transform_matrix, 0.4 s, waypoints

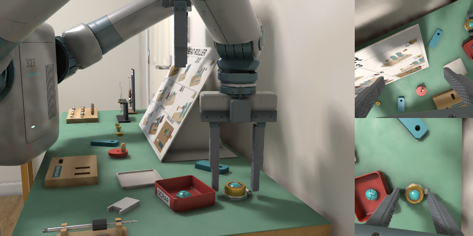R 541 -164 26, 0 0 -100, 100 4 0, 60. L 434 87 235, 0 0 -100, 0 -100 0, 128. Camera 468 -824 275, -5 98 -19, 100 5 0
right matrix: -0.037 0.999 0.000 0.541 0.999 0.037 0.002 -0.164 0.002 0.000 -1.000 0.026; gripper: 0.060
left matrix: 1.000 0.001 -0.002 0.434 0.001 -1.000 0.001 0.087 -0.002 -0.001 -1.000 0.235; gripper: 0.128

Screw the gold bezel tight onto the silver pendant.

right matrix: -0.037 0.999 -0.001 0.523 0.999 0.037 0.002 -0.163 0.002 -0.001 -1.000 0.109; gripper: 0.128
left matrix: 1.000 0.001 -0.001 0.434 0.001 -1.000 0.001 0.087 -0.001 -0.001 -1.000 0.235
